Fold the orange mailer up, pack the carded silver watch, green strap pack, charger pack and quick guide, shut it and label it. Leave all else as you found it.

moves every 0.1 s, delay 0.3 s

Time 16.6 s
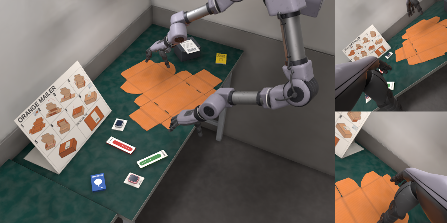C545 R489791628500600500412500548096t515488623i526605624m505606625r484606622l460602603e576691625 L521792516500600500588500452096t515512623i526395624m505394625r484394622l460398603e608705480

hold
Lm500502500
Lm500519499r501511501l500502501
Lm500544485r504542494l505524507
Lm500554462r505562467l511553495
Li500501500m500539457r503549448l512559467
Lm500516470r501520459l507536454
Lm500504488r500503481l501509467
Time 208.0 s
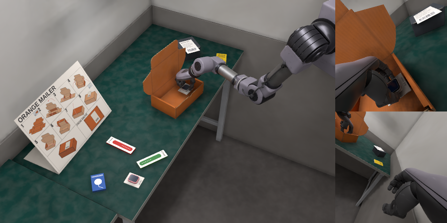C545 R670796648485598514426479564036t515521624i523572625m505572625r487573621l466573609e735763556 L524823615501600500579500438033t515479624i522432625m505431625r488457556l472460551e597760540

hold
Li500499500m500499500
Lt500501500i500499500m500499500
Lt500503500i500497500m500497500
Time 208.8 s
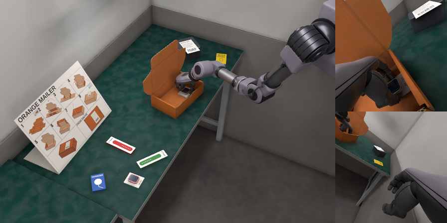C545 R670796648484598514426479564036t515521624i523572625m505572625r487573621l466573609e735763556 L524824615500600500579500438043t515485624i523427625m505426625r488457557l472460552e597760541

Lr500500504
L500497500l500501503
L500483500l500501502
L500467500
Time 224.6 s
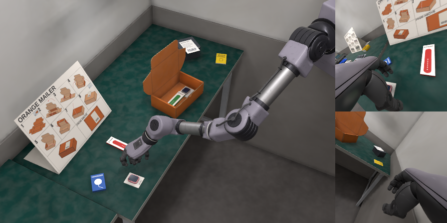C545 R670796648484598514426479564036t515521624i523572625m505572625r487573621l466573609e735762556 L464814487500600501595500532073t515497624i525409625m505409625r489460566l473462559e561735471

hold
L500500500500500500500
hold
hold
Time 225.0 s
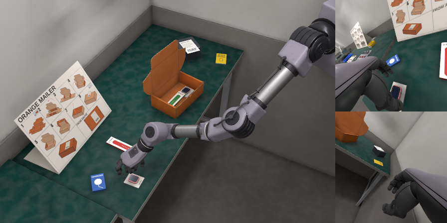C545 R670796648485598514426479564036t515521624i523572625m505572625r487573621l466573609e735763556 L463814484500600500594500535073t515497624i525409625m505409625r489460566l473462559e560736473

B500501500
B497508497
B492519491
B486533484
B481544479
B478552475
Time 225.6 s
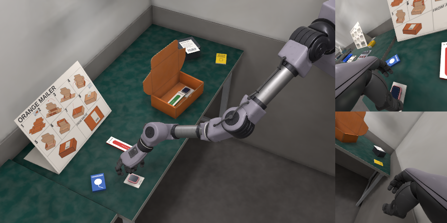C545 R670796647485598514427479565036t515521624i523572625m505572625r487573621l466573609e733763553 L462815484500600500594500535073t515497624i525409625m505409625r489460566l473462559e558736471

B477556474
B478556474
B479551475
B483542480
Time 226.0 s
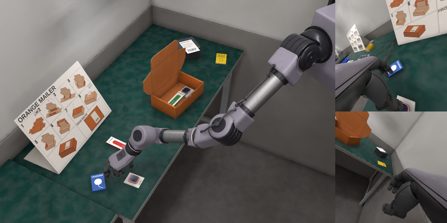C545 R665796628485598515431479569036t515521624i523572625m505572625r487573621l466573609e722762530 L447814479500600500596500529073t515497624i525409625m505409625r489460566l473462559e541736460

B487531485
B492518491
hold
hold
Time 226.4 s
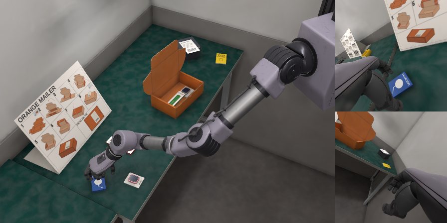C545 R659796610486598516436479574036t515521624i523572625m505572625r487573621l466573609e710762510 L431814476500600500598500522073t515497624i525409625m505409625r489460566l473462559e525736451

hold
hold
hold
hold
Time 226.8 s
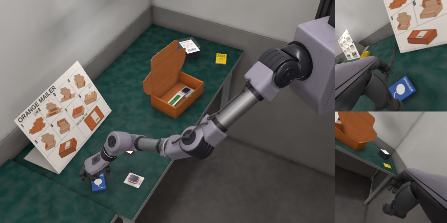C545 R658796608487598516437479575036t515521624i523572625m505572625r487573621l466573609e709763508 L429814476500600500598500521073t515497624i525409625m505409625r489460566l473462559e524736451

hold
L499500499
hold
L499501500
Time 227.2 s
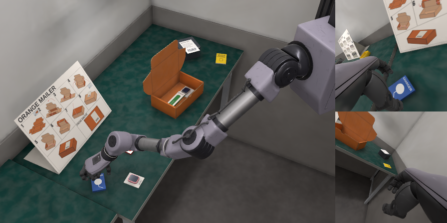C545 R658796608487598516437479575036t515521624i523572625m505572625r487573621l466573609e709763508 L429814476500600500598500521073t515497624i525409625m505409625r489460566l473462559e524736451

hold
L500500500
hold
L499502500500499500500
